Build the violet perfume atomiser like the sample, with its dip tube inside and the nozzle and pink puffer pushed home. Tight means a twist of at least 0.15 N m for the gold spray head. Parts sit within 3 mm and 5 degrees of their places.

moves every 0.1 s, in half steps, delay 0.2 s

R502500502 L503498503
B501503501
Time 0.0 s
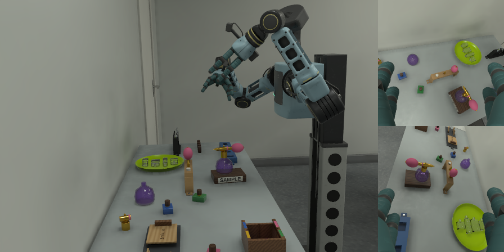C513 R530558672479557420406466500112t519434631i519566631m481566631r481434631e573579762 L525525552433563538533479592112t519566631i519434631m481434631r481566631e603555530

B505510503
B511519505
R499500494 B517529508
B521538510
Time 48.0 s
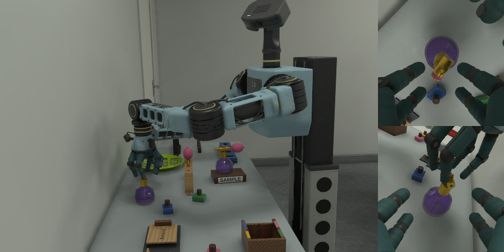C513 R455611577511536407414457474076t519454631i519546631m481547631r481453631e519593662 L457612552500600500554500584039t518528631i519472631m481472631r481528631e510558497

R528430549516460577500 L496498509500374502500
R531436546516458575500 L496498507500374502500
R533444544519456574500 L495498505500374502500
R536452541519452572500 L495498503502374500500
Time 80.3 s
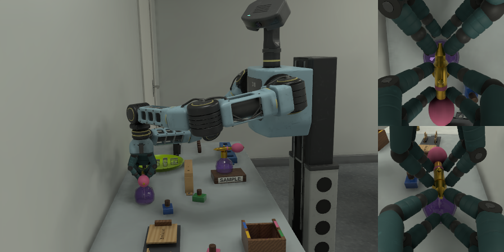C513 R452620567507540409400500492007t518488630i519512631m481507630r481492630e518596650 L455615553500600500599500513015t518515630i519484631m481486630r481515630e509555499

R508488539506500501500t500473501i500528500m500532501r500469501 L502460500t500513500i500488500m500486500r500514500
R516488550512500503500r500478500e506492546 L504446501i500495500
R530490558522500503500 L504426501
R544492561530500504500m500505499 L504412501
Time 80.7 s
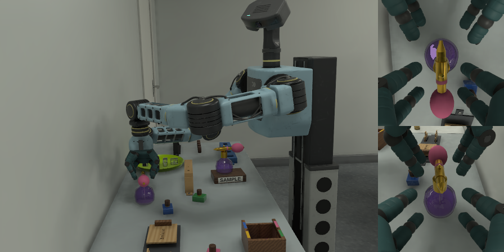C513 R453618571507542410400499492061t518460631i519537631m481536632r481464632e518596653 L454611553500600500599500513048t518532631i519468631m481469631r481532631e509554498

R552494554534500505500 L502408500
R551494548532498505500 L502416498
R542496534526498504500r500499500 L502434498
R529498525518498502500 L502454498
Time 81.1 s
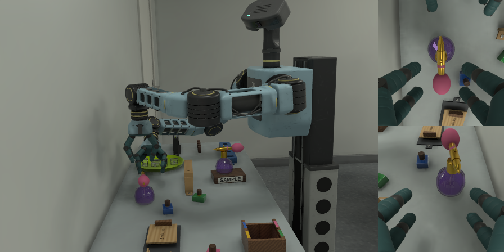C513 R460618581505557418400498492071t518456631i519544631m481543631r481457631e522594665 L455596553499600500599501512049t518533631i519468631m481468631r481533631e508548498

R518500512 L502474498
hold
R504500501502500500500
hold
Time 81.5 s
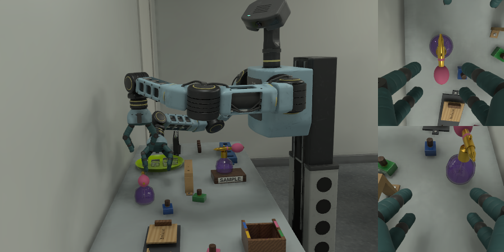C513 R464618586505565424400498492071t518456631i519544631m481544631r481456631e524592671 L455589553500600500599500512049t518533631i519468631m481468631r481533631e508544499

hold
hold
hold
hold
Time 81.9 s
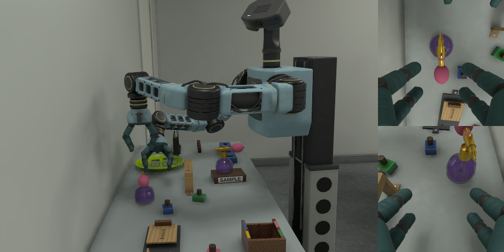C513 R464618586505565425400497492071t518456631i519544631m481544631r481456631e524592671 L455589553500600500599500512049t518533631i519468631m481468631r481533631e508544499

hold
hold
hold
hold
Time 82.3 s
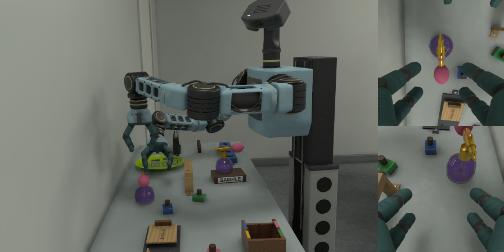C513 R464618586505565424400497492071t518456631i519544631m481544631r481456631e524592671 L455589553500600500599500512049t518533631i519468631m481468631r481533631e508544499

hold
hold
hold
hold
